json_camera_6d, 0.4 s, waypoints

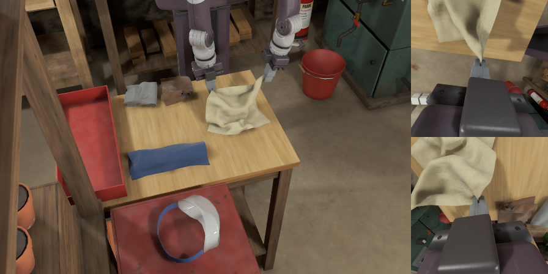R 21 -168 1487, 15 63 76, -96 28 -5, 3. L 219 -210 1503, -19 64 74, -24 -76 60, 2. Base. Camera 1874, -3 -68 -74
{"right": {"position": [0.021, -0.168, 1.487], "rotation": [0.246, 0.719, -0.650, -0.957, 0.285, -0.047], "gripper": 0.003}, "left": {"position": [0.219, -0.210, 1.503], "rotation": [-0.951, 0.064, -0.303, -0.242, -0.763, 0.599], "gripper": 0.002}, "base": [0.000, 0.000, 0.000]}

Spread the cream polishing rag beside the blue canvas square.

{"right": {"position": [0.014, -0.175, 1.522], "rotation": [0.245, 0.720, -0.650, -0.958, 0.284, -0.047], "gripper": 0.001}, "left": {"position": [0.213, -0.215, 1.539], "rotation": [-0.948, 0.063, -0.312, -0.242, -0.779, 0.578], "gripper": 0.000}, "base": [0.000, 0.000, 0.000]}
